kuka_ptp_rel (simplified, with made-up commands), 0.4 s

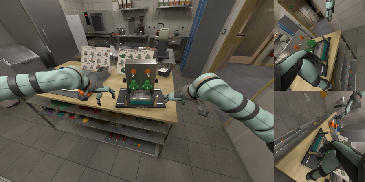R joints 56 58 -28 123 93 -101 13, 495 -189 200, 42 -30 -85, 36 92 -15, 69, tips 12 -1 105, 18 80 106, 3 80 105. L joints 91 79 -77 115 107 -55 28, 496 171 203, 0 0 -100, -71 71 0, 68, tips 13 1 104, 18 -80 105, 4 -80 105. Torso joints 233. Base. Camera 152 -6 549, 78 3 -63, 3 -100 -1

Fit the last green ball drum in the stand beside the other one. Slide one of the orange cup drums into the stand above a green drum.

R: PTP_REL {A1 -0.64, A2 0.53, A3 0.61, A4 0.38, A5 0.14, A6 0.40, A7 -0.39}
R: GRIP(68.6)
L: PTP_REL {A1 0.43, A2 -0.25, A3 -0.08, A4 0.41, A5 -0.45, A6 -0.35, A7 1.05}
L: GRIP(68.3)
SET_base({forward 39.7, left 78.9, turn_left -1.70})
